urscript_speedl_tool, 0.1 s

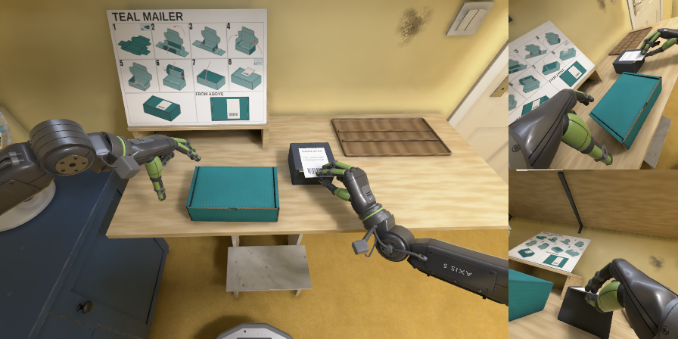R 181 469 392, -60 40 70, -1 -87 49, 1, tips 15 37 125, 23 51 125, 7 55 126, -10 40 66, -22 39 59. L -173 403 338, 21 98 5, -48 15 -87, 96, tips 15 13 123, 24 -105 124, 6 -107 125, -10 -40 66, -22 -40 59. Base. Head 0 49. Camera 1410, 0 75 66, 100 0 0

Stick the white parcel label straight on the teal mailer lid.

speedl(in_tool([0.000, 0.000, 0.000, 0.00, 0.00, 0.00]), a=5) # right
rq_move(255) # right
set_thumb([0.005, 0.047, -0.019]) # right
set_index([-0.007, -0.024, -0.010]) # right
set_middle([-0.004, -0.025, -0.013]) # right
set_ring([0.000, 0.000, -0.010]) # right
set_little([0.000, 0.000, -0.010]) # right
speedl(in_tool([0.000, 0.000, 0.000, 0.00, 0.00, 0.00]), a=5) # left
rq_move(0) # left
set_thumb([0.000, 0.000, 0.000]) # left
set_index([0.000, 0.000, 0.000]) # left
set_middle([0.000, 0.000, 0.000]) # left
set_ring([0.000, 0.000, 0.000]) # left
set_little([0.000, 0.000, 0.000]) # left
set_base([0.000, 0.000, 0.00])
set_head([0.00, 0.00])
